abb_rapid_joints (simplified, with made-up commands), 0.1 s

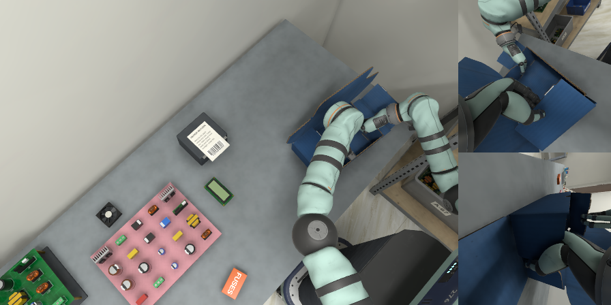R joints 10 13 25 100 86 -102 -79, 460 -334 21, 60 -7 -80, 11 99 -1, 0, tips 14 33 104, 18 42 105, 3 43 105. L joints 91 1 -74 53 110 -84 -4, 466 -149 134, 11 39 -91, 7 91 40, 7, tips 12 -29 104, 18 -47 105, 4 -48 106. Torso joints 292. Base. Camera 393 304 1096, 25 -23 -94, -69 -73 0
T_ROB_R: MoveAbsJ [9.8,13.1,24.9,99.6,86.0,-101.9,-78.9], v10, fine, tool0;
T_ROB_R: g_MoveTo 0.0;
T_ROB_R: Set_thumb [13.7,32.7,103.6];
T_ROB_R: Set_index [17.7,41.9,105.4];
T_ROB_R: Set_middle [3.0,43.2,105.0];
T_ROB_L: MoveAbsJ [90.6,0.9,-74.3,52.5,109.9,-84.4,-4.0], v10, fine, tool0;
T_ROB_L: g_MoveTo 6.5;
T_ROB_L: Set_thumb [12.4,-28.5,104.3];
T_ROB_L: Set_index [18.5,-47.2,105.4];
T_ROB_L: Set_middle [3.5,-48.1,106.2];
Set_torso [292.5];
Set_base [0.0,0.0,0.0];

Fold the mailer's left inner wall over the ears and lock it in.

T_ROB_R: MoveAbsJ [9.8,13.0,25.1,99.0,86.2,-101.8,-79.8], v30, fine, tool0;
T_ROB_R: Set_thumb [20.3,62.1,87.4];
T_ROB_R: Set_index [14.7,16.2,89.5];
T_ROB_R: Set_middle [3.3,40.2,103.7];
T_ROB_L: MoveAbsJ [89.5,6.1,-72.2,59.2,110.4,-83.1,-3.8], v300, fine, tool0;
T_ROB_L: g_MoveTo 38.1;
T_ROB_L: Set_thumb [12.9,-7.6,103.8];
T_ROB_L: Set_index [18.5,-64.2,105.4];
T_ROB_L: Set_middle [3.5,-62.5,105.2];
Set_base [0.0,0.1,0.0];
